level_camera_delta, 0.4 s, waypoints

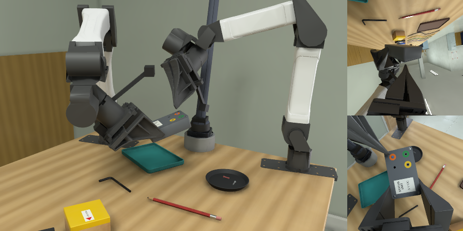R -37 235 715, 67 71 21, 31 -2 -95, 59. L 11 184 757, -43 38 -82, 75 -36 -55, 0. Camera 1178, 0 27 96, 100 -2 0

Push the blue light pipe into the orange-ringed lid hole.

R474542524482470514496 L510440456521473531500
